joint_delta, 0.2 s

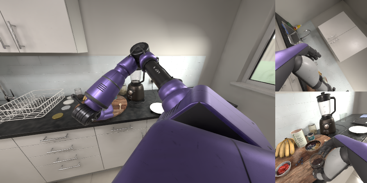R joints -53 146 44 127 -118 99 25, 735 -433 83, 70 -12 -70, -17 -99 1, 73, tips 27 30 218, 41 130 220, 11 129 219, -18 75 98, -38 73 89. L joints 29 16 -13 138 43 -56 96, 649 53 369, 12 -98 14, -99 -12 0, 168, tips 26 18 216, 37 -182 218, 7 -183 219, -22 -184 213, -49 -181 180. Torso joints 409. Camera 110 -78 569, 50 -76 -41, -83 -55 1

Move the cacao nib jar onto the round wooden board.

R498497500502495497501485t501512499i499492499m500494498r500500500l501500500 L502499500500499498501500 T499
